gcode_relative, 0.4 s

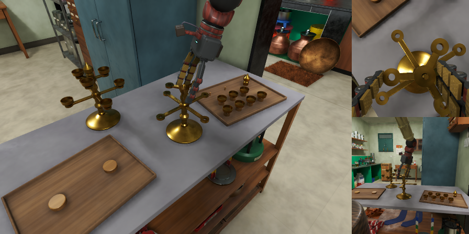R 667 -168 996, 18 28 -94, 84 -54 0, 85. Camera 260 232 1348, 59 -51 -63, -67 -74 -2

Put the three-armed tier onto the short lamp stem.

G91 G1 X-0.6 Y0.5 Z-2.8 A0.0 B0.0 C0.0 S75.7
